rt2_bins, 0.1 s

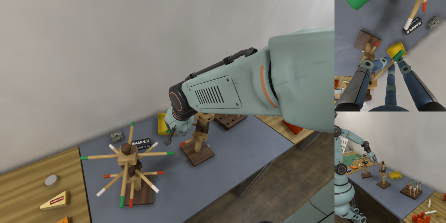R 384 -50 276, 38 -12 -92, 92 13 37, 17, tips 0 -8 146, 13 17 156, -16 13 156. Base. Head -29 42. Camera 46 170 730, 65 -35 -67, -48 -88 0

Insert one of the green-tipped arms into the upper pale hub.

0 128 126 128 128 128 128 252 128 128 128 128 128 128 128 128 128 128 128 128 128 128
